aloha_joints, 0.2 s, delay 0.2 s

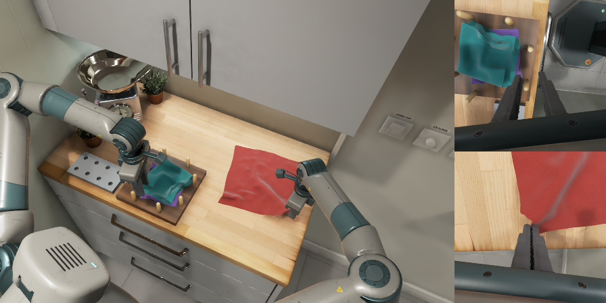R joints 117 48 -122 96 -74 77 -39, 625 -350 50, 0 0 -100, 99 -17 0, 2. L joints 119 34 -95 125 -65 85 14, 439 115 161, 0 0 -100, -96 -26 0, 31. Torso joints 651. Base. Camera 17 -306 1092, 57 20 -79, 41 -91 6
[2.074, 0.596, -1.666, 2.189, -1.130, 1.488, 0.250, 0.24, 2.036, 0.843, -2.132, 1.677, -1.288, 1.346, -0.684, 0.02, 0.651, 0.000, 0.000, 0.000]

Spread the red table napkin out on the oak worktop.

[2.029, 0.463, -1.669, 2.048, -1.162, 1.483, 0.212, 0.24, 2.035, 0.843, -2.133, 1.678, -1.288, 1.346, -0.683, 0.03, 0.651, 0.000, 0.000, 0.000]
